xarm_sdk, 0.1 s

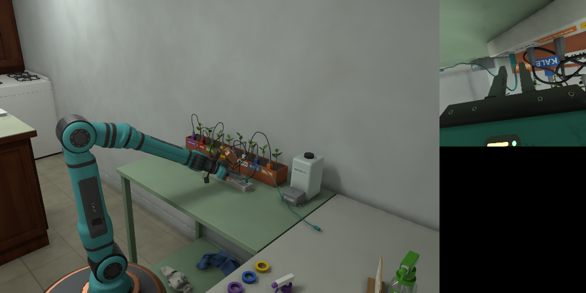R 691 -119 66, 80 -41 -44, 45 89 0, 24. Base. Camera -296 -1232 816, 57 73 -37, 79 -61 1
arm.set_servo_cartesian([690.8, -118.9, 65.9, -180.0, 63.9, 153.2])
arm.set_gripper_position(182)
base.move(0.0, 0.0, 0.0)

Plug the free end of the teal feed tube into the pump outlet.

arm.set_servo_cartesian([664.0, -105.3, 83.4, -179.8, 64.0, 153.4])
base.move(0.2, 0.0, 0.0)
